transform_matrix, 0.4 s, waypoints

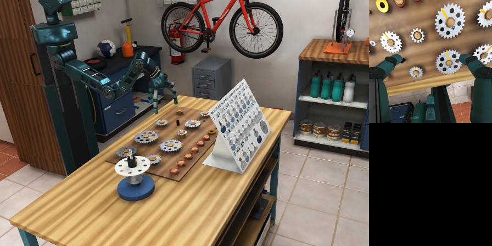R 534 339 188, 0 0 -100, -22 -97 0, 133, tips 0 -75 152, 65 37 152, -65 37 153. Base. Camera 1964 -275 849, -80 41 -45, 49 87 -7
matrix: 0.974 -0.225 -0.001 0.534 -0.225 -0.974 -0.001 0.339 -0.001 0.001 -1.000 0.188; gripper: 0.133; thumb: 0.000 -0.075 0.152; index: 0.065 0.037 0.152; middle: -0.065 0.037 0.153
base: 0.000 0.000 0.000

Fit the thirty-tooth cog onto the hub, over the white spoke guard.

matrix: 0.828 -0.560 0.003 0.523 -0.560 -0.828 -0.001 0.241 0.003 -0.001 -1.000 0.068; thumb: 0.000 -0.074 0.153; index: 0.065 0.037 0.153
base: 0.000 0.000 0.001
